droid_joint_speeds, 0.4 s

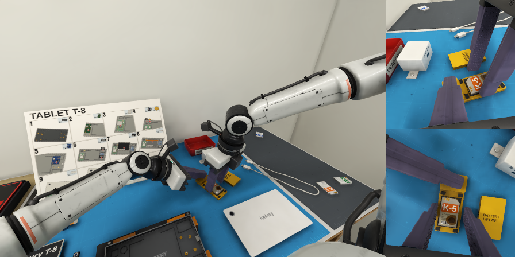R joints -13 123 2 127 103 -52 36, 387 -352 30, 21 2 -98, 7 -100 0, 47. L joints 82 -15 -94 53 124 -37 132, 442 -345 32, -8 -83 -55, -99 10 0, 0. Torso joints 213. Base. Camera 140 -57 431, 69 -56 -45, -63 -78 0

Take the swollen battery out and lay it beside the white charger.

[-0.07, 0.03, 0.02, 0.02, -0.06, 0.05, 0.08, 0.63, 0.00, 0.00, 0.00, 0.00, 0.00, 0.00, 0.00, 1.00, 0.000, 0.000, 0.000, 0.000]
